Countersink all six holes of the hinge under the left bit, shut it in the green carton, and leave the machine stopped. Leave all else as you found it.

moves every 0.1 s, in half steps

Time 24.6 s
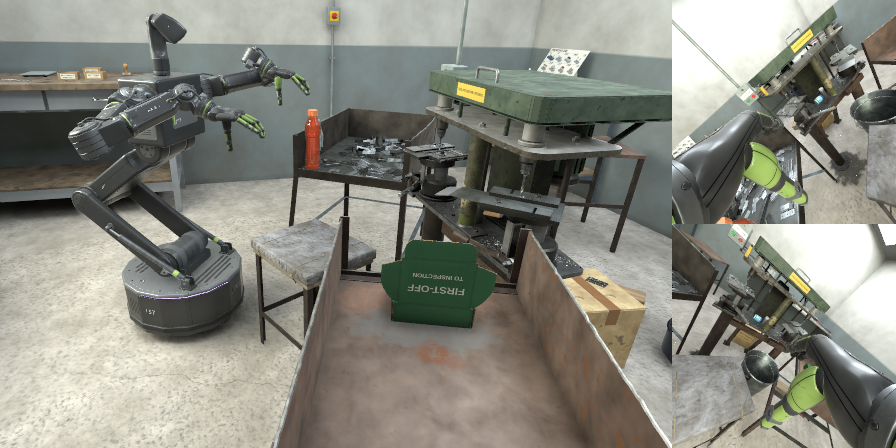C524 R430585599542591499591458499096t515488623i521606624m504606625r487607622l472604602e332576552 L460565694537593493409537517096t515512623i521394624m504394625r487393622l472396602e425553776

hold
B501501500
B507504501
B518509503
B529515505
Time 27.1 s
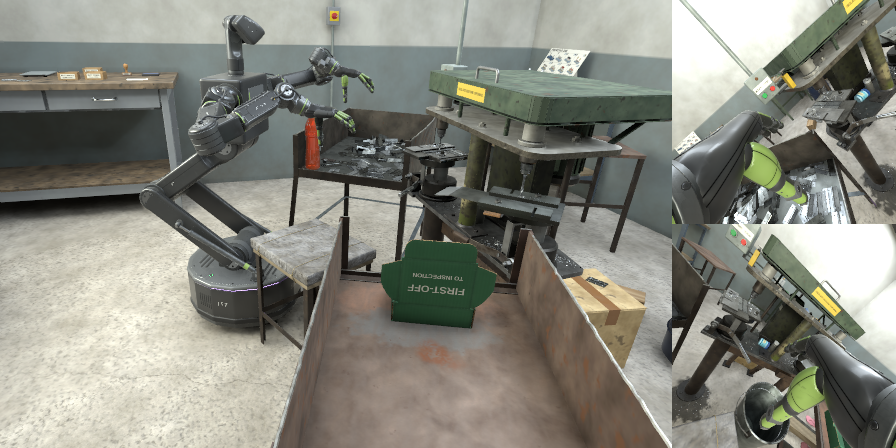C524 R503585623542591503591458506096t515488623i521606624m504606625r487607622l472604602e408576569 L525565720537593496408537510096t515512623i521394624m504394625r487393622l472396602e484553799

Lt514491502i501494498m500497500
Lt545464498i502482491m500486497r499494498l499499499
Lt559434481i504473484m500477494r498484493l497496498
Lt542414461i505470477m500465485r496469483l492489492
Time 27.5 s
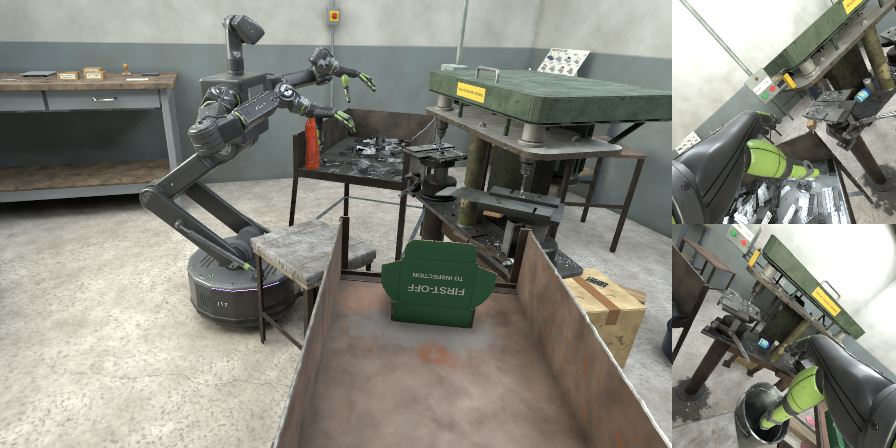C524 R503585623542591503591458506096t515488623i521606624m504606625r487607622l472604602e408576569 L525565720537593496408537510087t558481622i523379617m504380623r487387619l471396602e484553799

Lt503418453i503480483m500469482r496475485l489481483
Lt481445467i502489489m501482487r497480484l492487488
Lt481475485i501495495
Lt489494499i501500500m500505504r500496495l499500500
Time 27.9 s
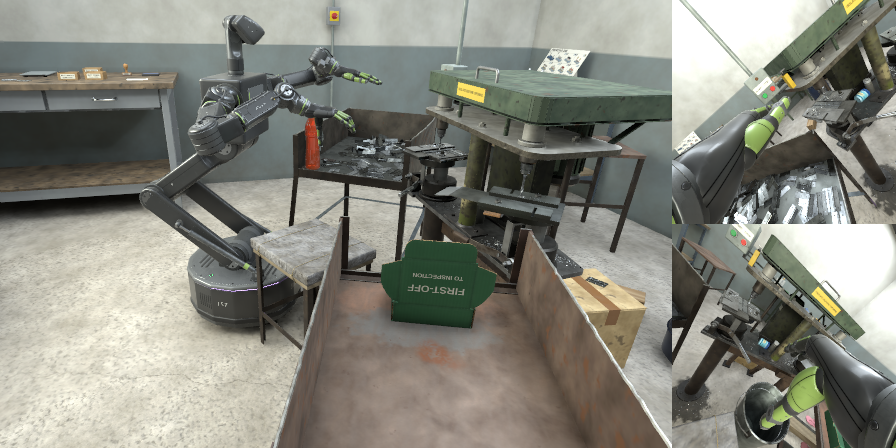C524 R503585623542591503591458506096t515488623i521606624m504606625r487607622l472604602e408576569 L525565720537593496408537510029t562399575i526360601m505351606r483357600l462381590e484553799

Lt494506509i502510509m500547521r501522515l499505504
Lt490514515i502521516m500595501r504575518l505540515
Lt482519516i502526517m501597461r507602481l514575497
Lt478515511m501559439r506578445l516572462
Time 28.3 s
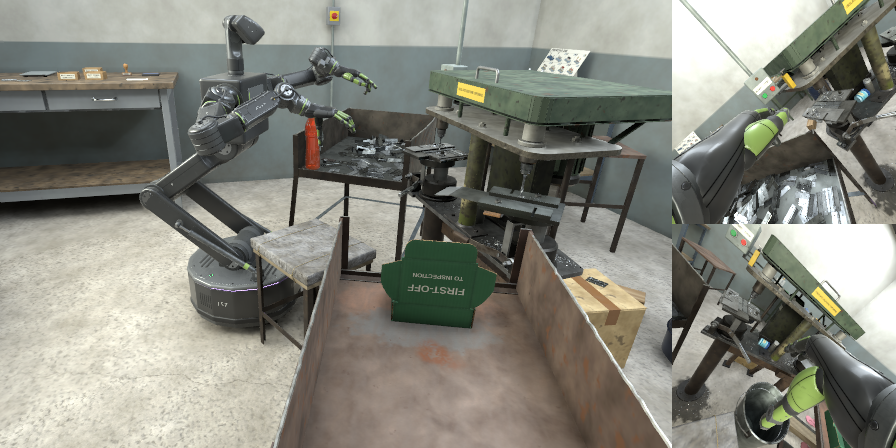C524 R503585623542591503591458506096t515488623i521606624m504606625r487607622l472604602e408576569 L525565720537593496408537510000t549411590i529379616m505444610r487430616l472422605e484553799

Lt485509504i500511505r504533446l505541451
Lt492505501l505508467
Lt498503501m500500495r500500493l503499489
Lt500503501r500499495l501499496
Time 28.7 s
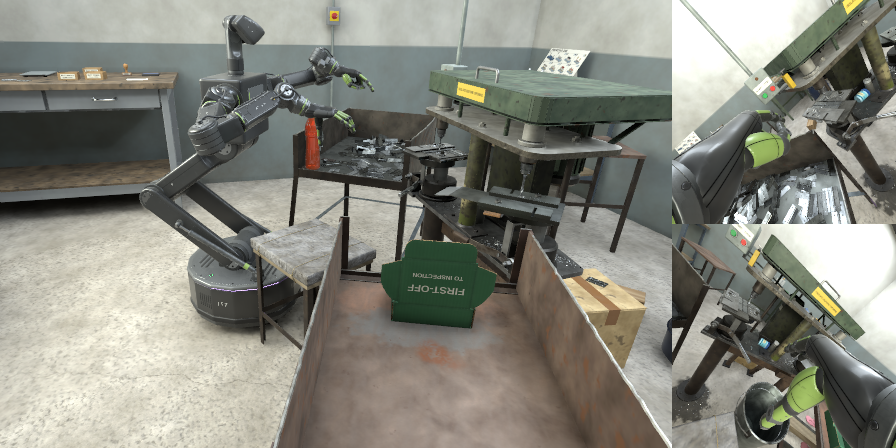C524 R503585623542591503591458506096t515488623i521606624m504606625r487607622l472604602e408576569 L525565720537593496408537510000t533420594i529390621m505460565r490463562l477463557e484553799

Ri499500500m500495500r500499500 Lt500502500
Ri497500500m500471496r500482501l500494503
Ri496500500m501446477r501452490l503467506
Ri495500500m502447460r502437461l507440489
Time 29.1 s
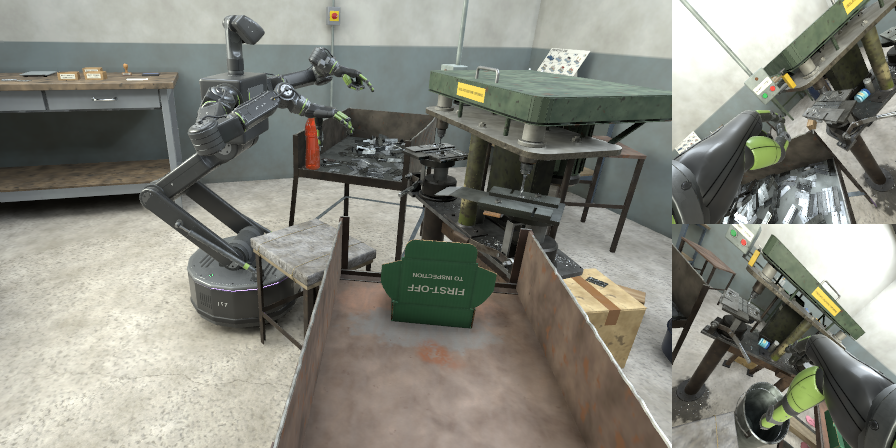C524 R503585623542591503591458506087t515488623i518606624m504576620r488585622l473594607e408576569 L525565720537593496408537510000t533422594i529390621m505460564r490462559l478462554e484553799

Rm502468455r502456449l507443460
Rr501482459l503470455
Rm500499489r501497483l500495470
Rm500500496r501499496l500501489
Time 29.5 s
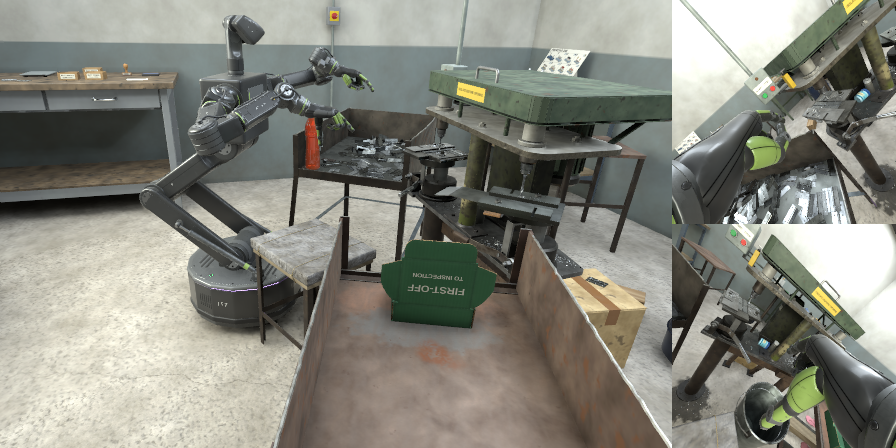C524 R503585623542591503591458506072t515488623i515605624m506544576r490540570l478539564e408576569 L525565720537593496408537510000t533422594i529390621m505460564r490462559l478462554e484553799

Rr500500498l501500496
R500500502r500501496 L500500502
R500510502e500512500 L500510502e500512500
R498526502r500500498l500500499e500528500 L498528502e500528500
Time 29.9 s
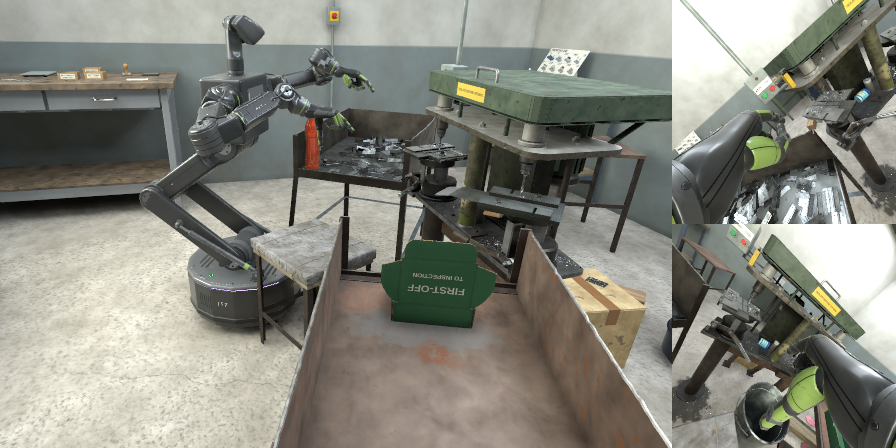C524 R503586623542591503591458506072t515488623i515605624m506544574r490540567l479539560e408577569 L525566721537593496408537510000t533422594i529390621m505460564r490462559l478462554e484554799

R498538500r500500499e498540500 L498540500e500540500
R498540500e500542500 L500540500e500542500
R500532500e502538500 L500532500e500536498
R500518502e502522500 L498516502e500522500
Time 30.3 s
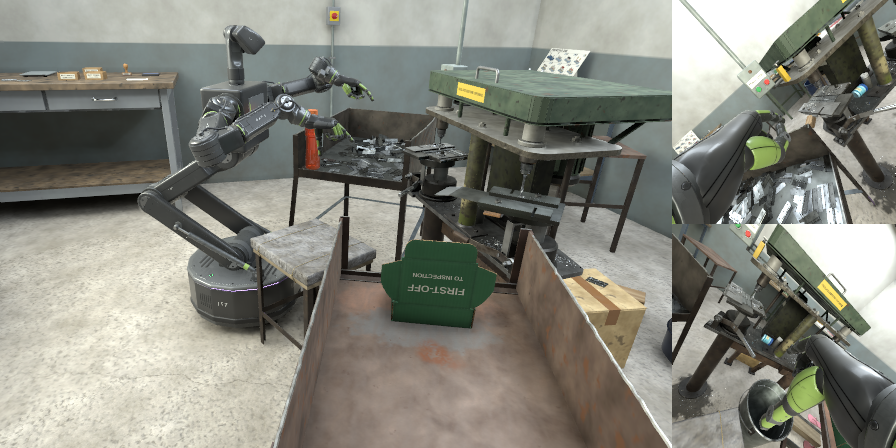C524 R503595623542591503591458506072t515488623i515605624m506544574r490540566l479539559e408586569 L525575720537593496408537510000t533422594i529390621m505460564r490462559l478462554e484563799

L498502502
hold
hold
hold
hold
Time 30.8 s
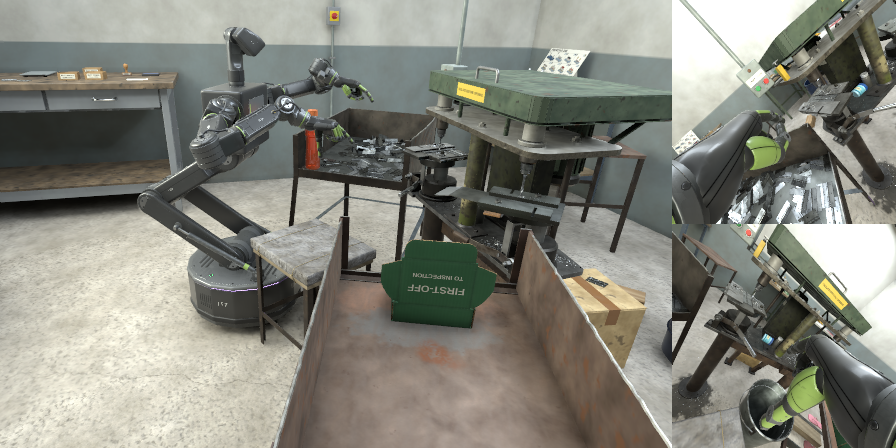C524 R503595623542591503591458506072t515488623i515605624m506544574r490540566l479539559e408587569 L525575720537593496408537510000t533422594i529390621m505460564r490462559l478462554e484563799

hold
R505514505501500496500t500506502i500488502 L512500490500500502500
R513532508499502494500t500512502i500483502 L526502476501498506500
R520552512500502490500t500511501i500484501 L543506463501496508500
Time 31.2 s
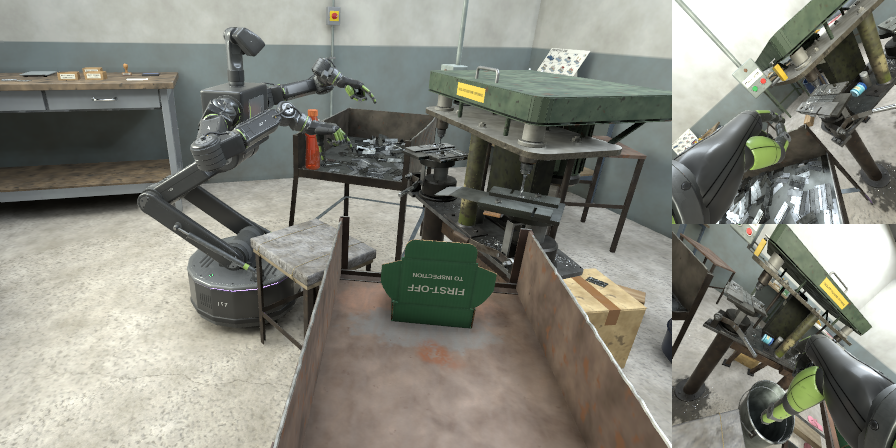C524 R505600624545589502589455505057t515496625i515592626m506544574r490540566l479539559e408588570 L528576717534594497407534510000t533422594i529390621m505460564r490462559l478462554e486563796

R526566515500504486500t500511500i500489500 L555508453500496510500
R529580519501504484500t500509499i500489500 L565508442502496513500
R533586520501504482500t500510500i500488500 L569508439502494513500
R535588520501504482500t500511500i500489500 L572508437500494512500e528492420
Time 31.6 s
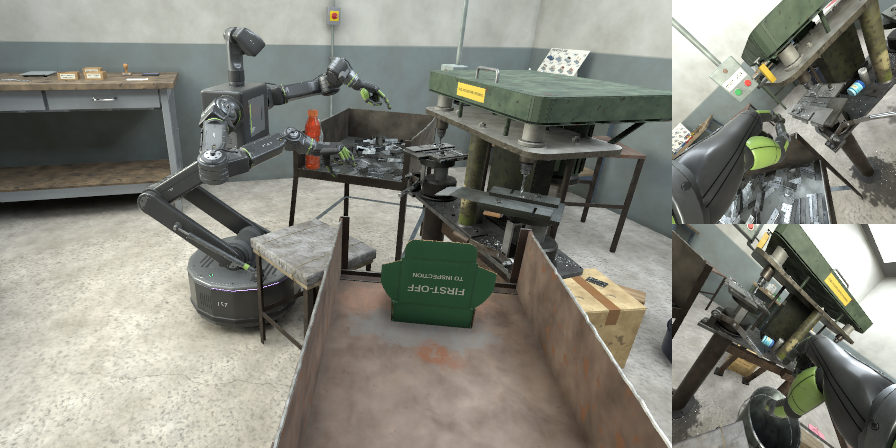C524 R512618628555583501583445502038t515508625i515578626m506544574r490540566l479539559e410600573 L542578704524597499403524506000t533422594i529390621m505460564r490462559l478462554e493563781

R535586520499504482500t500511500i500489500 L569508439500496512500e522490419
R535588520499504482500t500510500i500494500 L562506446500496512500e515490425
R535590522499504482500t500509500i500496500 L553506452500496510500
R533584520499504480500t500499500i500497500 L541502464499496504500
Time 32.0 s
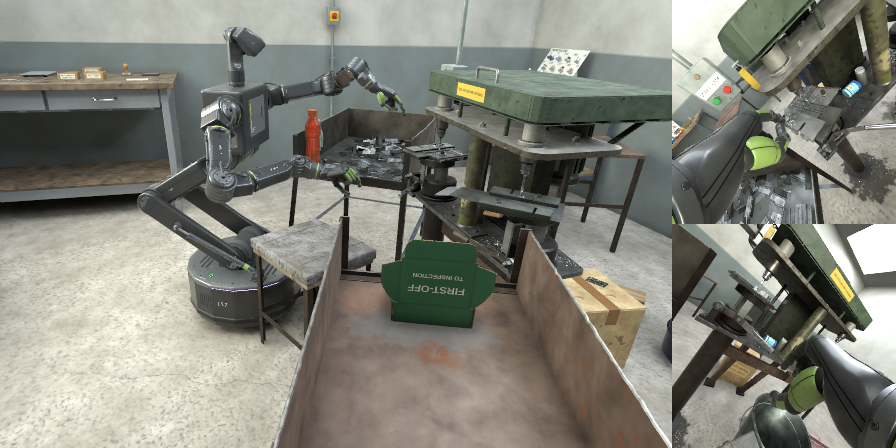C524 R521637632566575500575434500022t515520625i515570626m506544574r490540566l479539559e411618581 L555581692515599500401515504000t533422594i529390621m505460564r490462559l478462554e497561764

R535586520499504480500t500509498i501487497m500500499r500500499l500500499e495584564 L526500476500498502500
R540584517499504484500t500504500i500499500m500500501r500500499l501500500 L512498490
R548578514500504486500r500500501l500500501
R559572510t500504500i500500499m500500501r500501500l500500501
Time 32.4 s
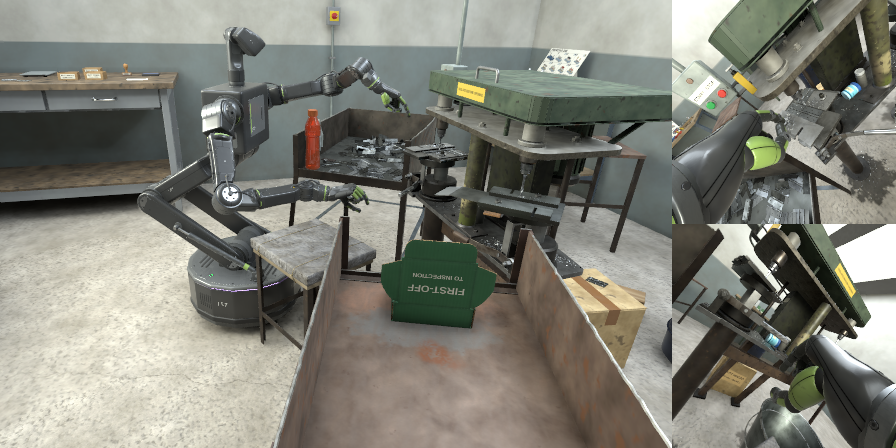C524 R531655635574568499568426498016t515524624i516567625m506544575r490540566l479539560e412635596 L557581690514599500401514503000t533422594i529390621m505460564r490462559l478462554e497560759

R566564503t500501500i500503500r500500501
R567552499e547524555
R559542498i499504501e544516550
R543528497e534512540
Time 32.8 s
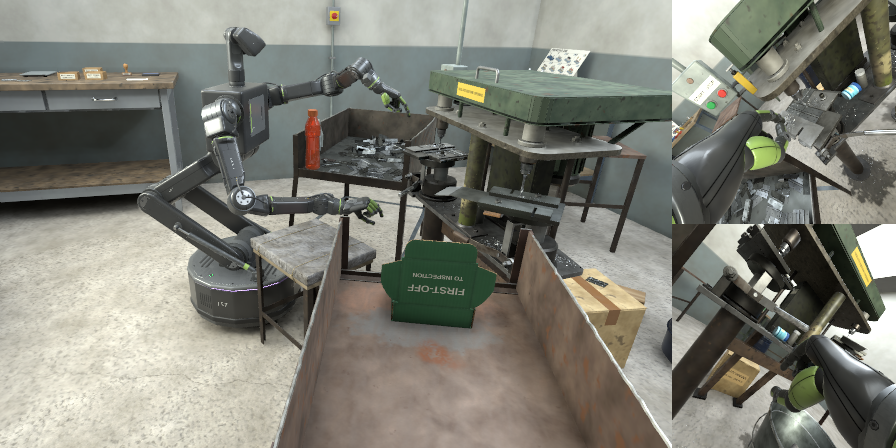C524 R545667635574567499567426498016t515525624i515569625m506544575r490540567l479539560e420641609 L557581690514599500401514503000t533422594i529390621m505460564r490462559l478462554e497560759

R529518499e523508530
R514506498r500500499
hold
R500496500
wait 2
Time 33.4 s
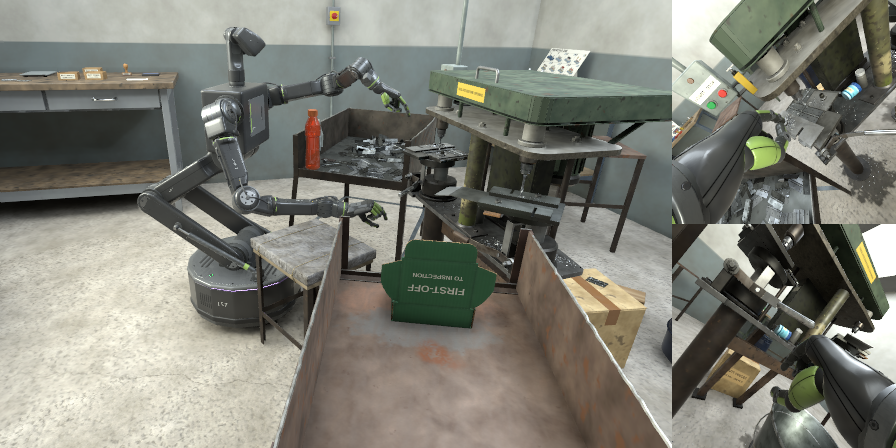C524 R548669635574567498567426498016t515525624i515569625m506544575r490540566l479539560e424642613 L557581690514599500401514503000t533422594i529390621m505460564r490462559l478462554e497560759

Le495482503
Le491462507
Le489456506
Le487454506
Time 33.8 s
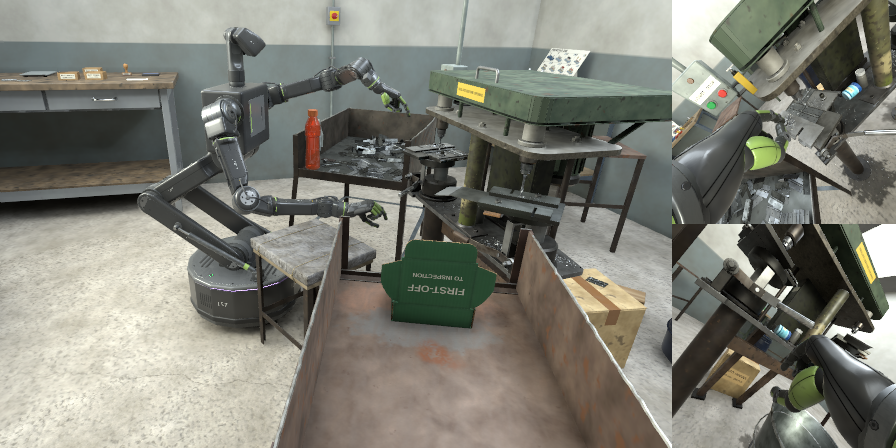C524 R548668635574567498567426498016t515525624i515569625m506544575r490540566l479539560e424642613 L557581690514599500401514503000t533422594i529390621m505460564r490462559l478462554e495554760

L500498502498500502500e485454504
Le484456501
Le484462499
L498498502
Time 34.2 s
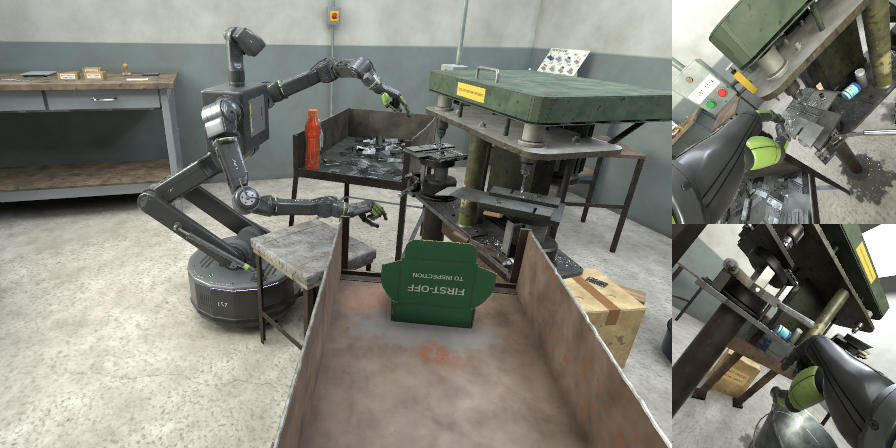C524 R548669635574567498567426498016t515525624i515569625m506544575r490540566l479539560e424643613 L557581690514599499401514503000t533422594i529390621m505460564r490462559l478462554e492545761

hold
hold
hold
R516496499 L504494513501500494500
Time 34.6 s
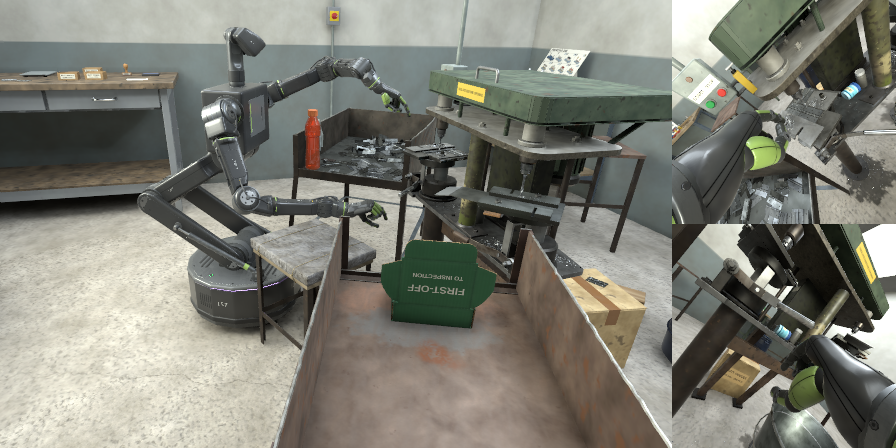C524 R548669635574567498567426498016t515525624i515569625m506544575r490540566l479539560e424643613 L558581690514599499401514503000t533422594i529390621m505460564r490462559l478462554e492544761

R533496498 L512490526500502486500
R545496498 L519488540499502480500
R549496498 L526488551498502475500
R551496497e549488533 L531484558497502471500e490504559
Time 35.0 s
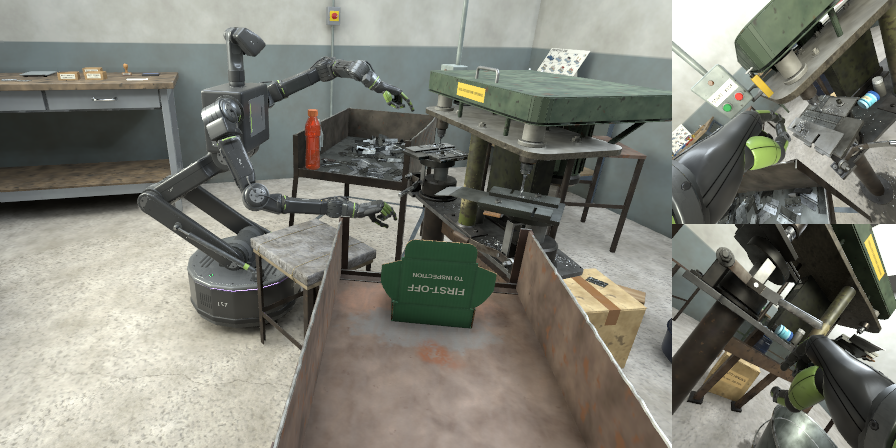C524 R558668634574567498567426498016t515525624i515569625m506544575r490540566l479539560e431641618 L564578699530595498405530504000t533422594i529390621m505460564r490462559l478462554e491545769

R553498497e553482534 L534484563498504467500e487508563
R551498499 L533484565500504465500e487516563
R549498498 L535484565500502465500e488522559
R545494498 L536484563498502465500e486524556
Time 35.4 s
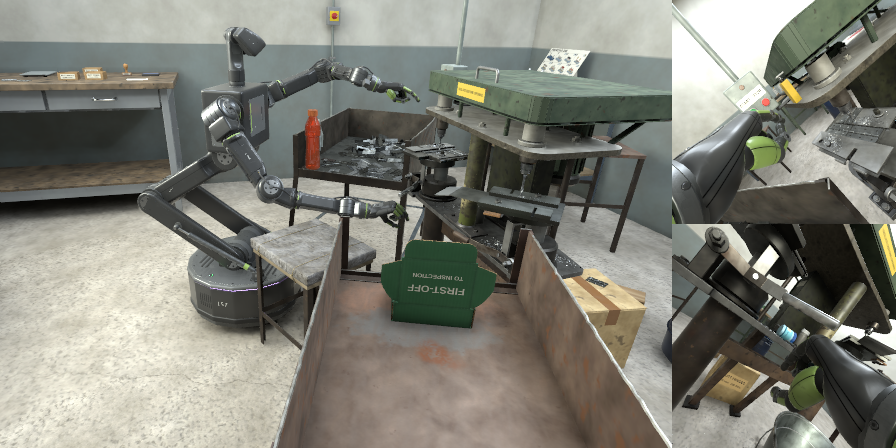C524 R570668634574567498567426498016t515525624i515569625m506544575r490540566l479539560e444636623 L573574713554584497416554505000t533422594i529390621m505460564r490462559l478462554e488548782

R539490497 L534486561498504465500e487528553
R525484498 L534488553499504469500
R511478498 L535488543498502475500
R500478498 L539488531498500486500
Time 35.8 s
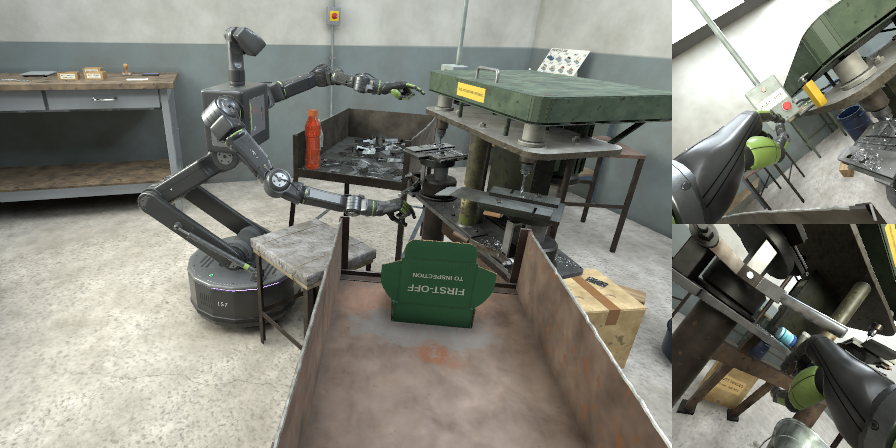C524 R575665633574567498567426498016t515525624i515569625m506544575r490540566l479539560e450630624 L582572724570572494429570505000t533422594i529390621m505460564r490462559l478462554e486553791

R498480498 L543490524
R498486500 L544490518
L540492513
L531494507e507498483
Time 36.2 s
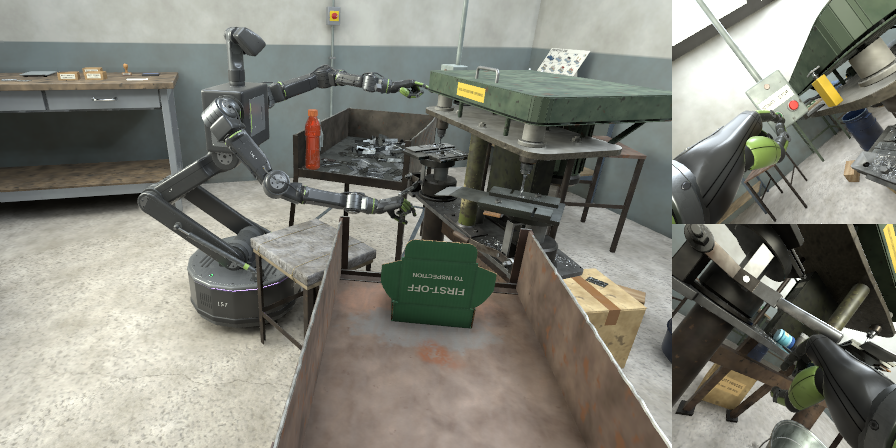C524 R575663633574567498567426498016t515525624i515569625m506544575r490540566l479539560e449631624 L592571727570571494429570505000t533422594i529390621m505460564r490462559l478462554e488555789

L523496506e507498485
L517494505e506500489
L513496504500500498500e506502491
L514498502
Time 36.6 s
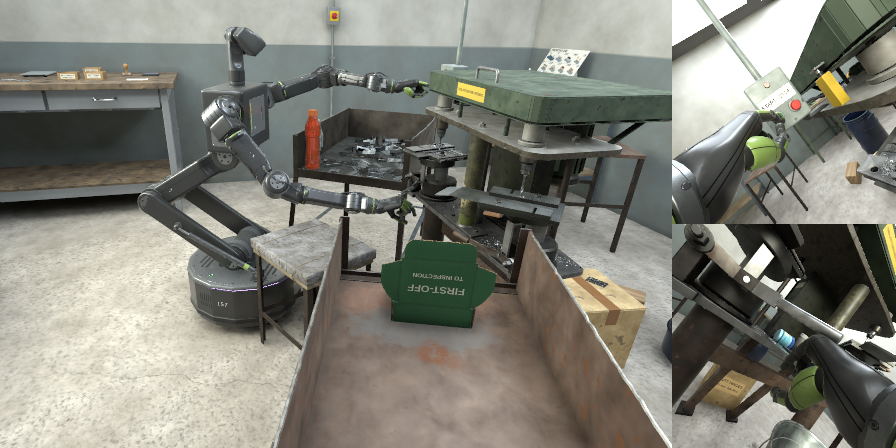C524 R575663633574567498567426498016t515525624i515569625m506544575r490540566l479539560e449631624 L596570728571571494430571505000t533422594i529390621m505460564r490462559l478462554e489555787

L513498504
hold
Li500499500
hold
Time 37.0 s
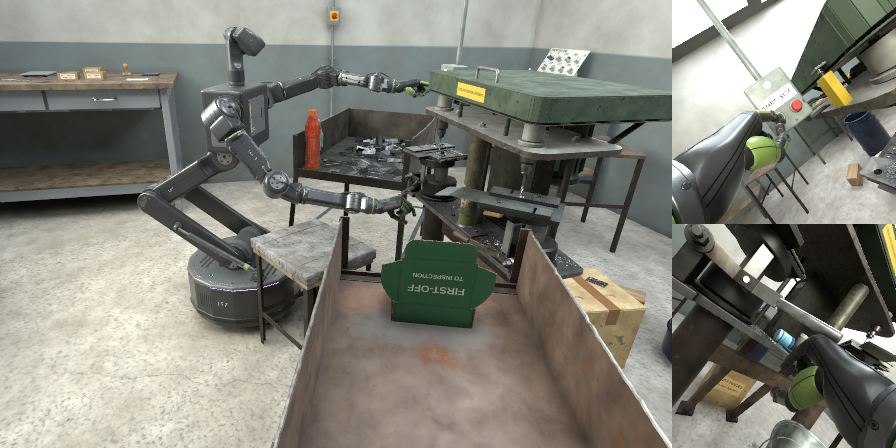C524 R574663633574567498567426498016t515525624i515569625m506544575r490540566l479539560e449631624 L597570729571570494430571506000t533422594i529392622m505460564r490462559l478462554e489555786

hold
Li499497499
hold
Li499496499
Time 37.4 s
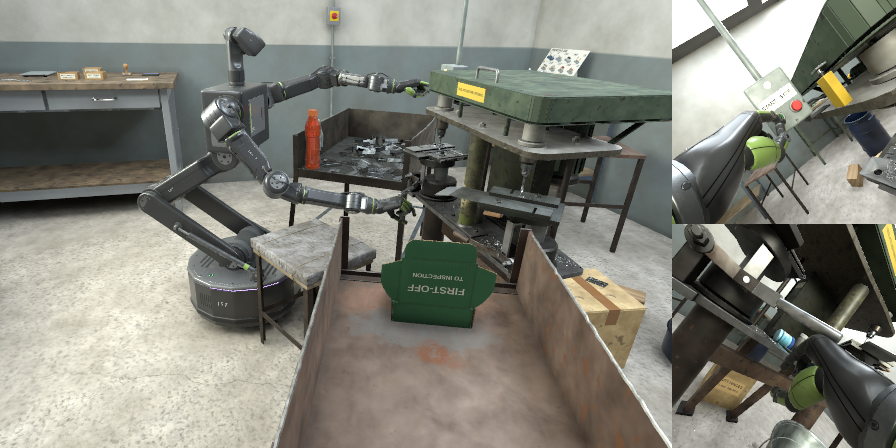C524 R574663633574567498567426498016t515525624i515569625m506544575r490540566l479539560e449631624 L597570729571570494430572506000t533422594i529392622m505460564r490462559l478462554e489555786

L492500499
L477500494
L457498489i500497499
L442498484i500499499
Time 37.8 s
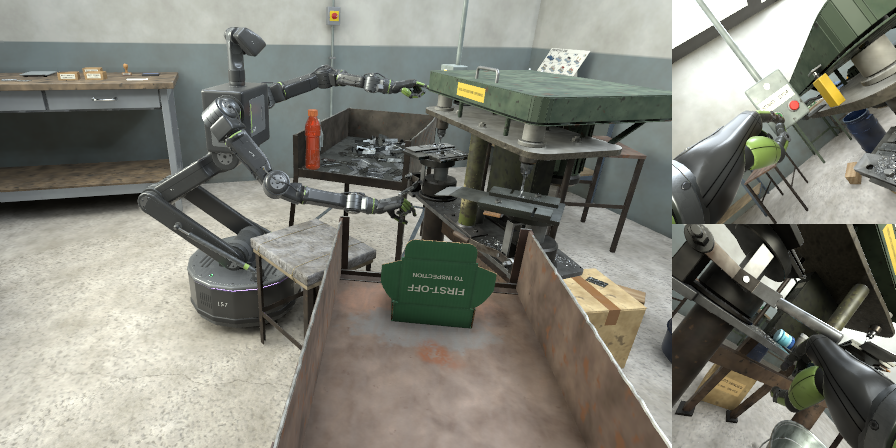C524 R575663633574567498567426498016t515525624i515569625m506544575r490540566l479539560e449631624 L591571727571570494430571505000t533422594i528388621m505460564r490462559l478462554e488555789

L437498475499500504500i500501500e487488516
L443502468501500508500i500502500e494482501
L449506455501498518500e501476482
L453512441501498529500e511472459
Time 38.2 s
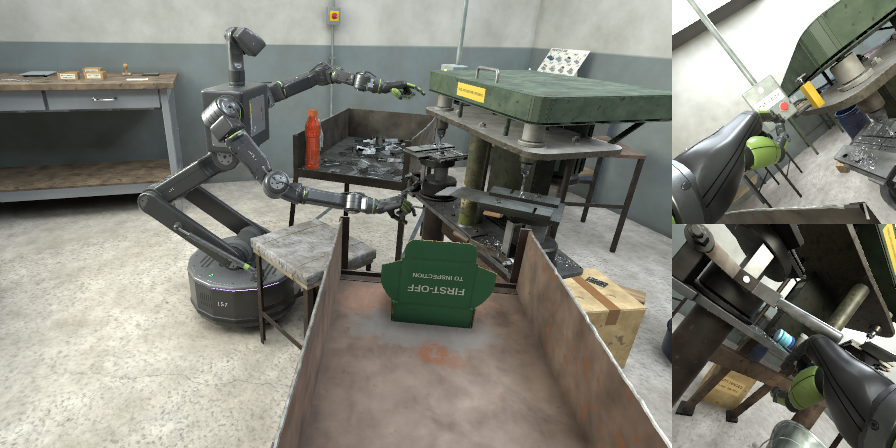C524 R575663633574567498567426498016t515525624i515569625m506544575r490540566l479539560e449632624 L579572719564577495423564505000t533422594i528390621m505460564r490462559l478462554e487552789

L455516431502498533500e513470447
L458518428502496535500
L458520426502496537500
L460520426502496537500
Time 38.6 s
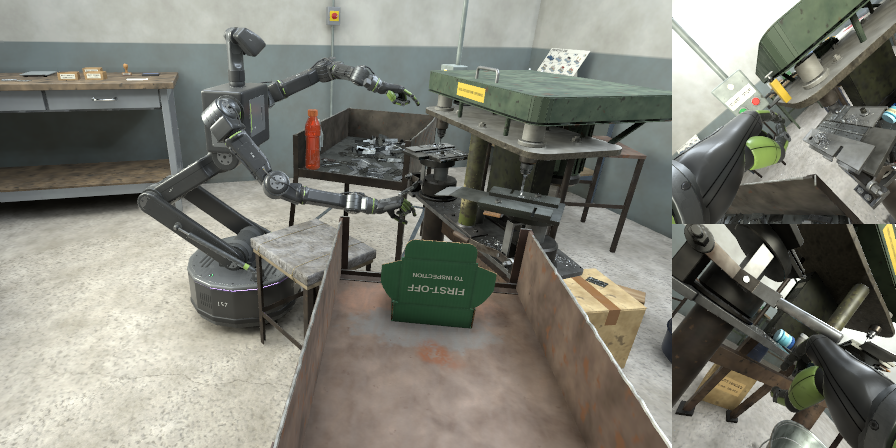C524 R575663633574567498567426498016t515525624i515569625m506544575r490540566l479539560e449632625 L569578704541591497409541504000t533422594i528390621m505460564r490462559l478462554e490546777

L462522428502496537500
L466524429502498535500
L477534433503498531500e511502425
L492550440502498523500
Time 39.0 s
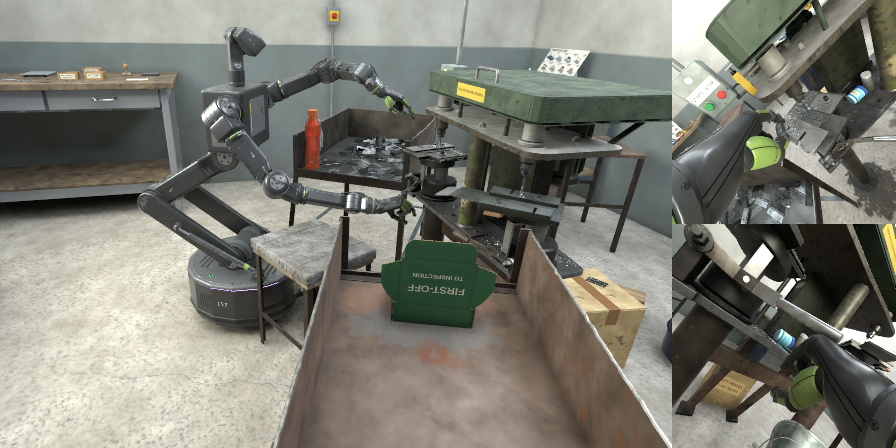C524 R575663633574567498567426498016t515525624i515569625m506544575r490540566l479539560e449632625 L562585689518598500402518503000t533422594i528390621m505460564r490462559l478462554e493546761

L512564451500498512500
L530574465499500504500
L542570479
L544558491
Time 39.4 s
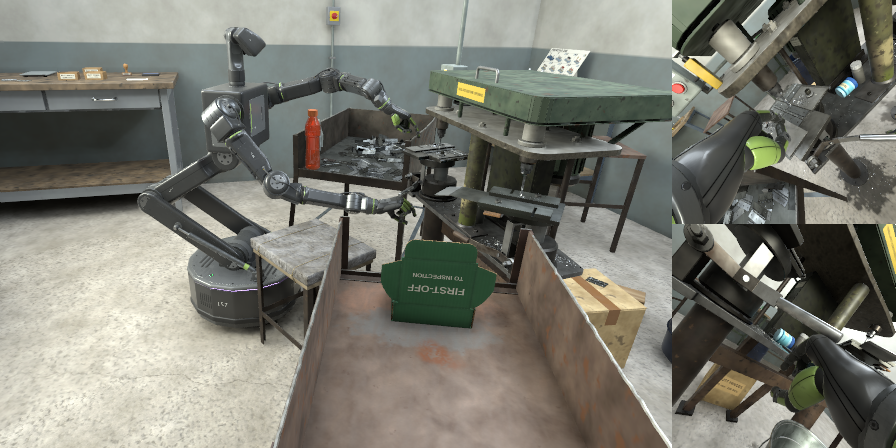C524 R575663633574567498567426498016t515525624i515569625m506544575r490540566l479539560e449631625 L569601682513599500401513503000t533422594i528390621m505460564r490462559l478462554e496555749

L544546504
L547538512
L546528516500500498500
L542518517
